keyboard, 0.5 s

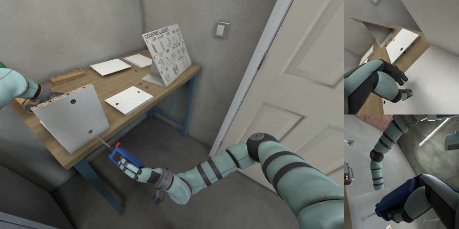R -125 397 205, -84 -4 55, -25 -86 -44, 37, tips 12 10 104, 18 60 105, 4 60 106. L -384 391 409, 0 100 0, -58 0 -82, 18, tips 13 -24 105, 20 -55 105, 6 -54 105. Base. Head -14 32. Camera 439, 3 68 73, 100 -5 0

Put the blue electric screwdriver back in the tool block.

R> d1 r1 s2 x15 L> s1 x1
